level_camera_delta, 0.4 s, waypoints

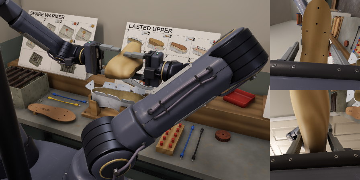R -22 378 863, -91 1 40, 0 100 -1, 63. L -59 377 880, 92 0 -40, 0 100 0, 80. Base. Camera 689, 0 49 87, 100 -1 0

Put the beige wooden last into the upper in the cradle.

R500499500500500500490 L500500500501500500460 B500500500
